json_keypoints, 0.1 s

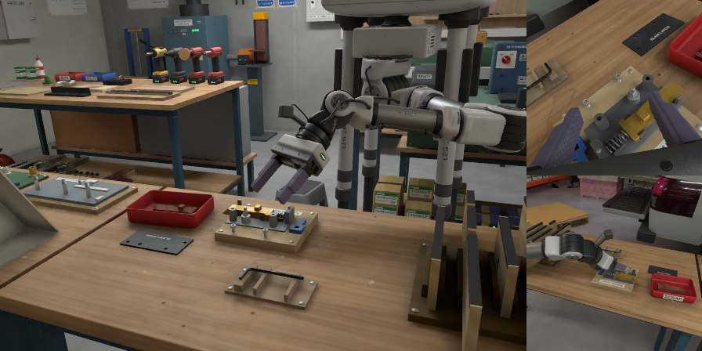R 784 -68 84, 74 -32 -59, -39 -92 0, 72. Base. Camera 1494 338 404, -81 -48 -33, -50 87 -4
{"arm": {"points": [695.3, -29.5, 154.2, 802.7, -25.3, 83.7, 766.3, -109.9, 83.5]}, "base": [0.0, 0.0, 0.000]}

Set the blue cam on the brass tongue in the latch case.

{"arm": {"points": [711.6, 10.6, 153.9, 815.4, -15.3, 82.6, 756.6, -86.3, 82.3]}, "base": [0.0, -0.2, 0.000]}
